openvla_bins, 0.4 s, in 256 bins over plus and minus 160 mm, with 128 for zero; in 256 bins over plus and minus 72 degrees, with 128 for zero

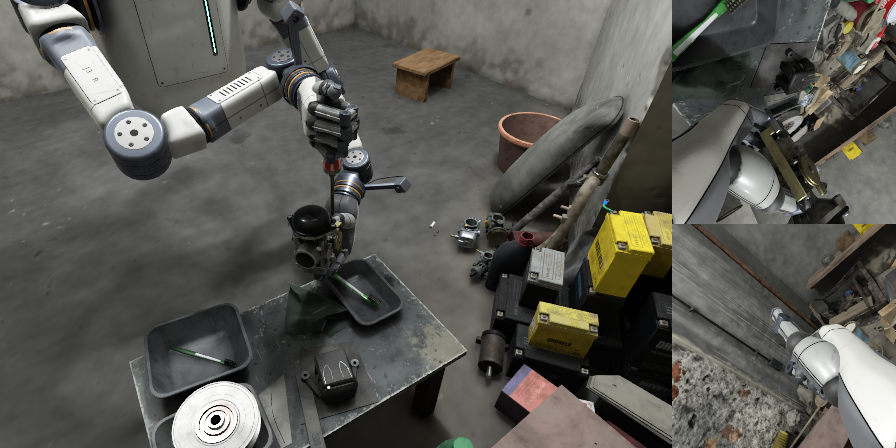R 53 -140 580, 91 30 -29, -41 61 -68, 0, tips 65 95 80, 22 46 73, 5 45 75, -12 43 74, -30 54 78. L -18 47 744, -37 33 -87, 2 -93 -36, 70, tips 15 -3 125, 20 -83 126, 4 -93 127, -13 -83 122, -27 -82 110. Camera 916, -2 -77 -64

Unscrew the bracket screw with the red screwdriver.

129 139 134 128 128 128 0 128 128 128 128 128 128 128 128 128 128 128 128 128 128 128 128 128 128 128 128 128 146 128 128 128 128 128 128 128 128 128 128 128 128 128 128 128
